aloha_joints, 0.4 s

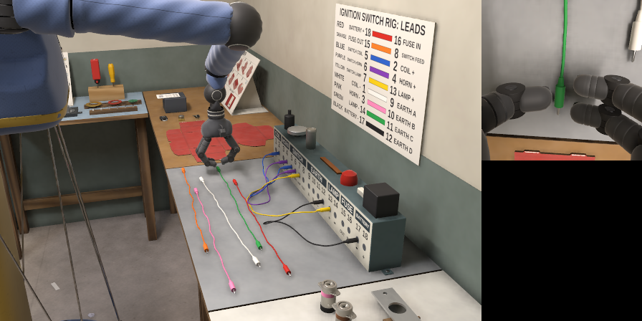R joints 83 7 -114 94 -67 -9 -2, 649 119 33, 0 -1 -100, -100 1 0, 18, tips 0 -21 159, 15 20 160, -15 20 160. Torso joints 845. Base. Camera 274 -1563 737, 24 89 -37, 96 -27 -2
[1.453, 0.114, -1.986, 1.646, -1.161, -0.157, -0.034, 0.12, 0.000, -0.021, 0.159, 0.015, 0.020, 0.160, -0.015, 0.020, 0.160, 0.845, 0.000, 0.000, 0.000]

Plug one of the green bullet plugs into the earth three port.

[1.425, 0.113, -1.996, 1.619, -1.144, -0.174, -0.032, 0.12, 0.000, -0.021, 0.159, 0.015, 0.021, 0.160, -0.015, 0.019, 0.160, 0.845, 0.000, 0.000, 0.000]
